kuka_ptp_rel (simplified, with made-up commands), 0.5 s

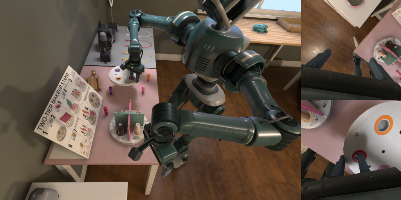R joints 81 59 -96 126 -101 82 40, 350 -217 154, -1 0 -100, 48 -88 0, 33. L joints 107 53 -98 82 -81 97 -151, 514 338 324, 0 0 -100, 0 -100 0, 110. Torso joints 443. Base. Camera 664 507 836, -35 -57 -74, -89 45 8

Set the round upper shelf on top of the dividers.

R: PTP_REL {A1 4.53, A2 -21.29, A3 3.37, A4 -14.60, A5 6.36, A6 4.39, A7 10.91}
R: GRIP(0.0)
L: PTP_REL {A1 0.09, A2 -0.03, A3 0.03, A4 0.03, A5 0.03, A6 0.11, A7 0.07}
